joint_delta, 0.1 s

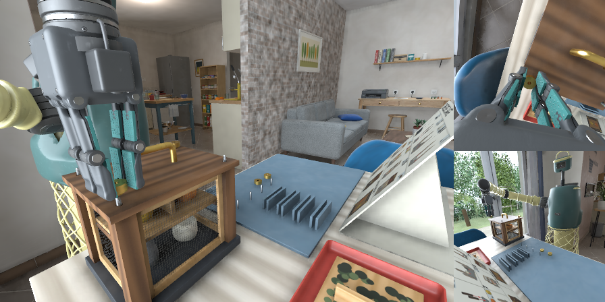R joints 122 60 69 97 -74 -95 -139, 733 -411 231, 1 0 -100, 11 99 0, 21. Torso joints 490. Base. Camera 970 -546 328, -49 82 -29, 86 50 -3

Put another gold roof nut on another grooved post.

R498502497504498506501491 B500500500
